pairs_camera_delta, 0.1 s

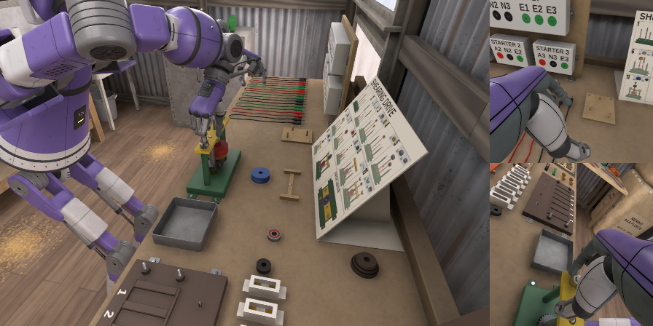R -85 -64 717, 0 81 58, -48 51 -71, 28, tips 15 14 124, 16 72 125, 6 43 74, -10 40 66. L 34 -301 1038, 16 99 2, -96 16 -24, 43, tips 15 -7 124, 15 -86 125, 7 -44 74, -10 -40 66. Base. Camera 529, 0 -82 -58

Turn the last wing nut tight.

R: position x=-14 y=-1 z=+2 rotation rx=+0.0 ry=+0.0 rz=+0.1 grip=+4 thumb thumb_x=+0 thumb_y=+0 thumb_z=+0 index index_x=-1 index_y=+8 index_z=+1 middle middle_x=+1 middle_y=+0 middle_z=+0 ring ring_x=+0 ring_y=+0 ring_z=+0 | L: position x=+0 y=+0 z=+0 grip=+1 thumb thumb_x=+0 thumb_y=+0 thumb_z=+0 index index_x=+0 index_y=+0 index_z=+0 middle middle_x=+0 middle_y=+0 middle_z=+0 ring ring_x=+0 ring_y=+0 ring_z=-1 | base forward=+0 left=+0 turn_left=+0.0
